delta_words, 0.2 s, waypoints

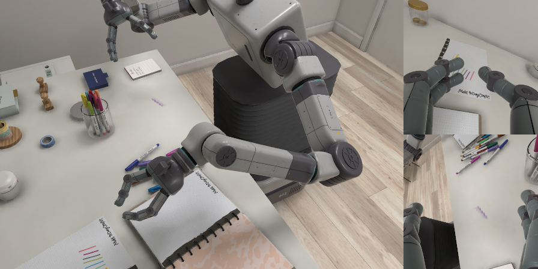R -220 575 944, 44 60 -66, -89 40 -22, 126, tips 0 -75 146, 12 74 147, -12 74 147. L -167 647 396, -77 34 -54, -63 -26 73, 19, tips 0 19 145, 12 -17 146, -12 -17 146. Camera 1530, 0 72 69, 100 0 0

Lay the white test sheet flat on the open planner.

R right 0 tipaway 0 L left 5 down 4 away 3 tipaway 2 cw 1 tipright 10 open 1t500500500i500499500m500499500
